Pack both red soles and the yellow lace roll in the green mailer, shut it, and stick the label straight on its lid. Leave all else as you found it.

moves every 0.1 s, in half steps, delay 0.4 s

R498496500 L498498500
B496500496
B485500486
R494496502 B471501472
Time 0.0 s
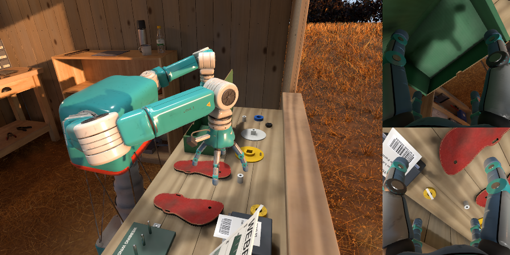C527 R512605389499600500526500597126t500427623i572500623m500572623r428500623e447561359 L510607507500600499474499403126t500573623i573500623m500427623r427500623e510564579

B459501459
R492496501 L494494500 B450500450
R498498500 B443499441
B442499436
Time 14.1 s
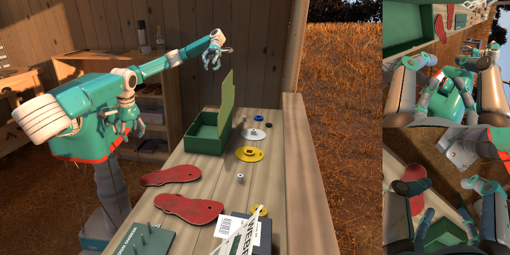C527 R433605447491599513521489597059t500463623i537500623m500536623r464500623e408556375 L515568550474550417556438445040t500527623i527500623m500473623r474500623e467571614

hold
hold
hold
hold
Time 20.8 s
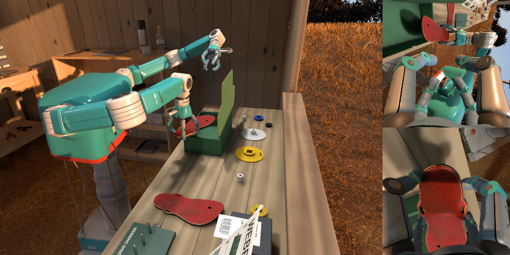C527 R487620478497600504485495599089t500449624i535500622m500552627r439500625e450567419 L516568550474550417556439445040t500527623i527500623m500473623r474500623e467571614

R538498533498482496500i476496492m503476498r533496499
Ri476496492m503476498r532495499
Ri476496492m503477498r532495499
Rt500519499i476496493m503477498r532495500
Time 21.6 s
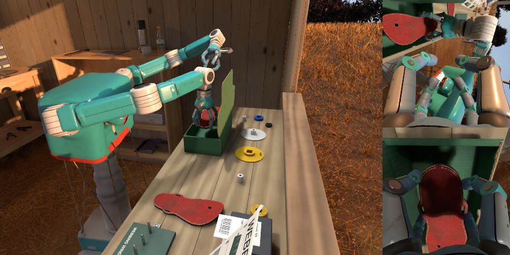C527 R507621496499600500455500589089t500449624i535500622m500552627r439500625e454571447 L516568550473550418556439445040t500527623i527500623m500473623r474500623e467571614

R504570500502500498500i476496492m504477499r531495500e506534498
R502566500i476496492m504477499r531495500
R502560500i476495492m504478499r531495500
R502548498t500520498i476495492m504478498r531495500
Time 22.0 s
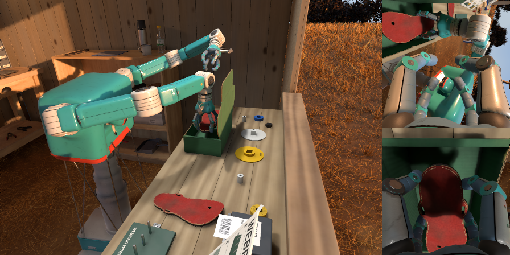C527 R508630495499600500455500589089t500449624i536500623m500552627r439500625e455576446 L516568550473550417556439445040t500527623i527500623m500473623r474500623e467571614

R500536500t500514500i481497495m503483499r523497501
R498518500t500505500i493499499m501494500r508499501
Rt500499500i501500500m500501500r499500500
Rt500498500i502500500m500502501r499500501
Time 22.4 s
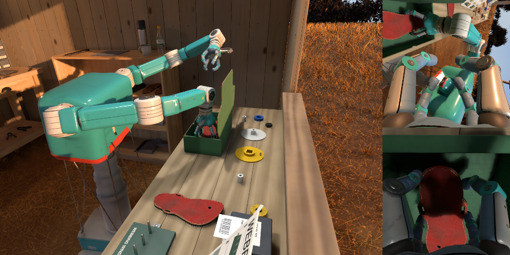C527 R509645495500600500455500589089t500449624i536500623m500552627r439500625e455584446 L516568550473550417556439445040t500527623i527500623m500473623r474500623e467571614

Rt500498500i503500500m500503501r498500501
Rt500497500i503500500m500503501r498500501
Rt500486499i521500499m500512499r496500500
R498498500498500500500t500480498i539500497m500517497r495500499
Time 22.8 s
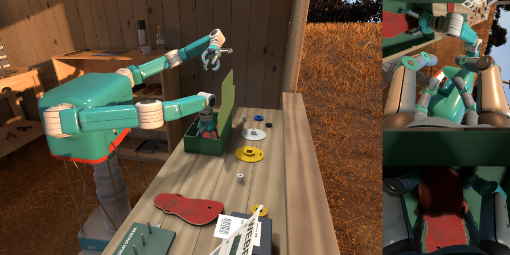C527 R509648495500600501455499589096t500446624i539500623m500555626r435500625e455586446 L516568550473550417556439445040t500527623i527500623m500473623r474500623e467571614

Rt500487499i531500498m500514496r496500498
Rt500494499i515500498m500507497
Ri502500500r498500499
hold
Rt500501501
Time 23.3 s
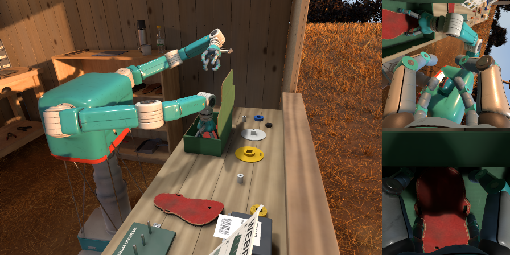C527 R509649495500600500455500589126t500429623i566500624m500569625r430500625e455586446 L516568550473550417556439445040t500527623i527500623m500473623r474500623e467571614

Rt500501501
hold
hold
R498460502
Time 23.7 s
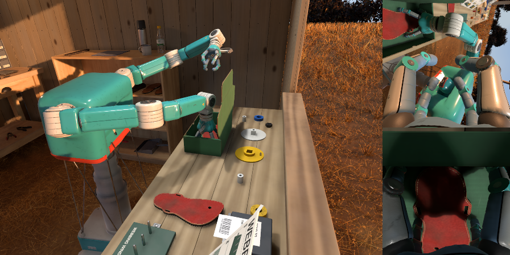C527 R509649495500600500455500589126t500426622i573500623m500573623r428500623e455586446 L516568550473550417556439445040t500527623i527500623m500473623r474500623e467571614

R498422502
R498402500e494444498
R494398494500504500500
R480410478500514500500
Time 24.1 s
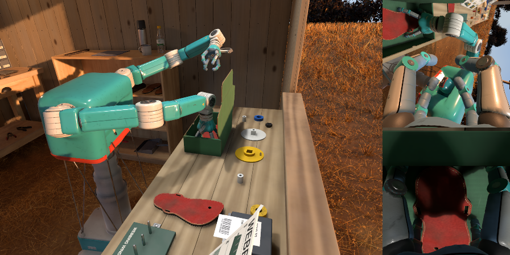C527 R508648495500600500455500589126t500427623i573500623m500573623r427500623e455584446 L516568550473550417556439445040t500527623i527500623m500473623r474500623e467571614

R465430463502526500500
R456452451502534500500
R454466448502536502500
R454472448502538502500e482476424
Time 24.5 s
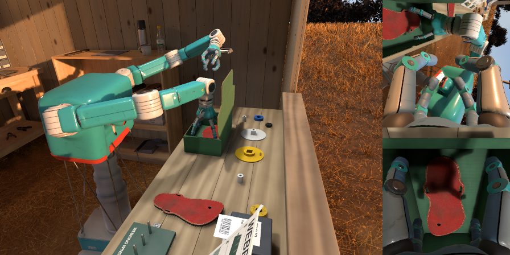C527 R508627494500600500457500590126t500427623i573500623m500573623r427500623e454573443 L516568550473550417556439445040t500527623i527500623m500473623r474500623e467571614

R454476448500538502500e477474430
R454476446500538502500e473476432
R454478444502538502500
R456482443502536500500
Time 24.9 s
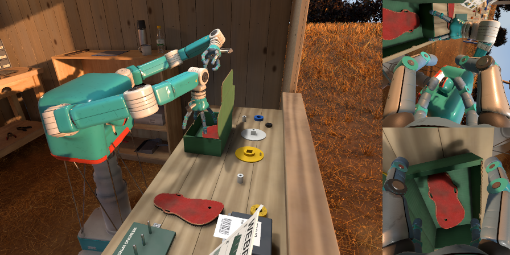C527 R499617484500600501481499598126t500427623i573500623m500573623r427500623e452566425 L516568550473550417556439445040t500527623i527500623m500473623r474500623e467571614

R458486441500536500500
R461488437500538502500
R461492433500538502500
R463498429500536502500e454490440
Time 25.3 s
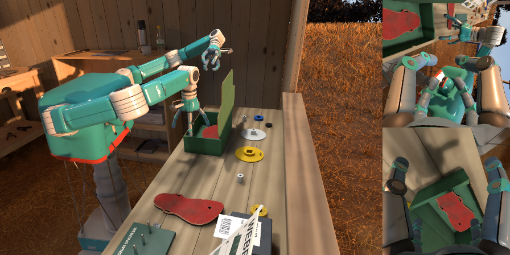C527 R489613471500600502510498599126t500427623i573500623m500573623r427500623e445562410 L516568550473550417556439445040t500527623i527500623m500473623r474500623e467571614

R465502427500536502500
R467504427500536500500
R470508424500538500500
R470512418500538500500
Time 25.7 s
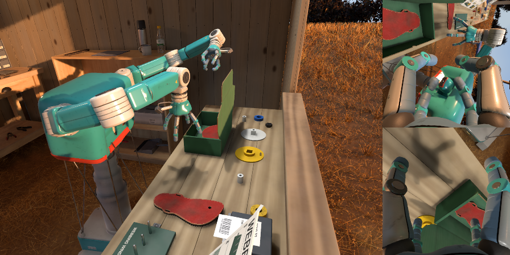C527 R481612457500600502538498592126t500427623i573500623m500573623r427500623e436560396 L516568550473550417556439445040t500527623i527500623m500473623r474500623e467571614

R472516418500536502500
R472518416498536502500e439504455
R474520414498538500500e437504459
R474518414498538500500e439508463
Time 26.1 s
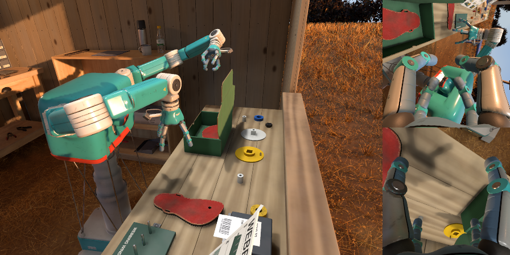C527 R474613440501600502563498578126t500427623i573500623m500573623r427500623e424561383 L516568550473550417556439445040t500527623i527500623m500473623r474500623e467571614

R474520414498536502500e440510467
R476518420500534500500e444508474
R479516432500530500500
R487508459498518500500
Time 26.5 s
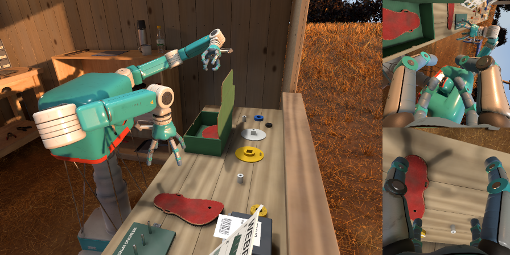C527 R469618421501600501582499557126t500427623i573500623m500573623r427500623e410562374 L516568550473550417556439445040t500527623i527500623m500473623r474500623e467571614

hold
hold
hold
R506526496
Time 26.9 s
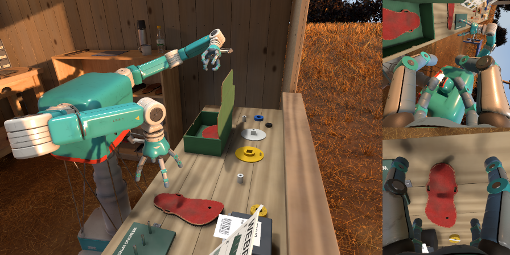C527 R464622405500600501593499536126t500427623i573500623m500573623r427500623e401564369 L516568550473550418556439445040t500527623i527500623m500473623r474500623e467571614

R514556495
R521576493
R521578493502500500500
R514566495
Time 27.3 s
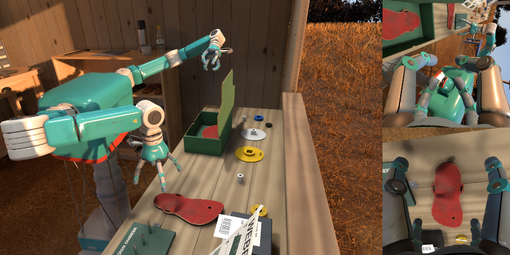C527 R464623404501600500594499535126t500427623i573500623m500573623r427500623e401564369 L516568550473550417556439445040t500527623i527500623m500473623r474500623e467571614

R506550496
R502542500e512510503
R500536500
R500520500
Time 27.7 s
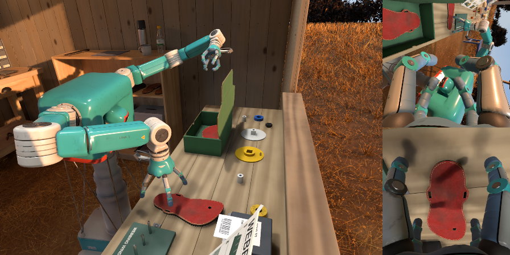C527 R469640403500600501594500535126t500427623i573500623m500573623r427500623e407571369 L516568550474550417556439445040t500527623i527500623m500473623r474500623e467571614

hold
hold
Rt500504500i495500500m500496500r504500500
Rt500512500i487500500m500488500r512500500
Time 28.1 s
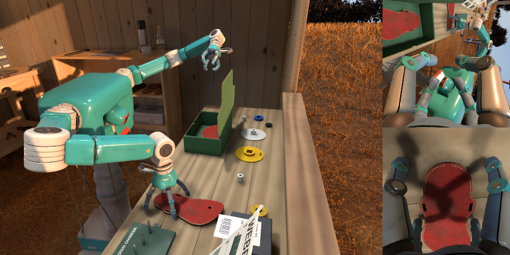C527 R469649402500600501594500535126t500427623i573500623m500573623r427500623e408573370 L516568550474550417556439445040t500527623i527500623m500473623r474500623e467571614

Ri488500500m500489500
Rt500509499i489500499m500490499r510500499
Rt500506500i489500500m500503500r497500500
Rt500506500i488500500
